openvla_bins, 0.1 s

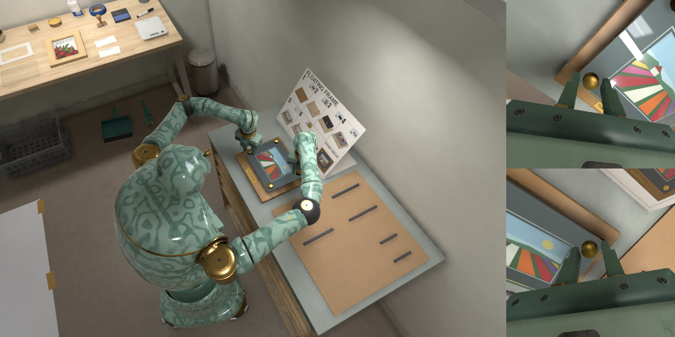R 199 14 1344, 1 54 84, 96 24 -16, 34. L -17 -82 1411, 3 54 84, 86 42 -30, 34. Base. Camera 1201, -2 -54 -84

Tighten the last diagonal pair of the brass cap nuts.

128 128 128 128 103 90 79 128 128 128 126 104 90 78 128 128 128
